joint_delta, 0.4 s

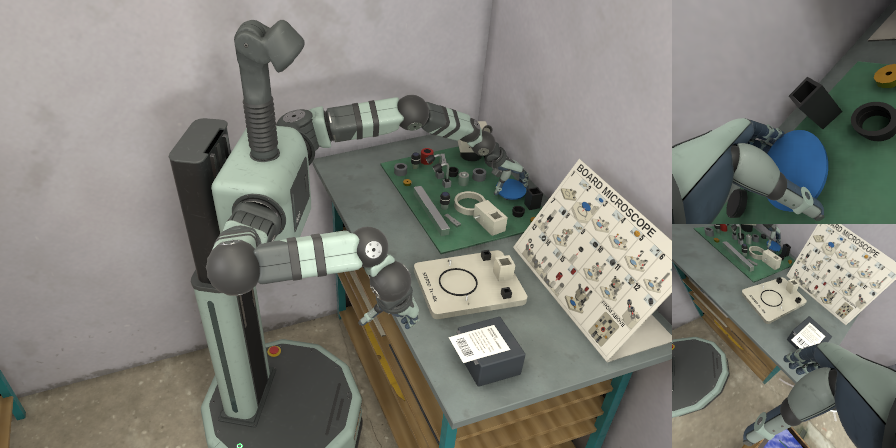R joints 162 57 27 107 64 -49 -75, 379 -306 254, -48 5 -88, 71 60 -36, 81, tips 13 -10 103, 18 89 104, 3 90 105, -11 90 102. L joints 101 16 -31 54 -20 -5 29, 650 480 31, 7 -4 -100, -87 -49 -4, 81, tips 12 9 104, 18 -89 104, 3 -89 106, -11 -85 102. Torso joints 704. Base. Camera 499 -1150 1209, -19 75 -64, 98 21 -4

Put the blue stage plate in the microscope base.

Rt500500500i500500500m500500500r500500500 L522497494514495492496489t500483503i499509503m501507501r500503501 B500500500
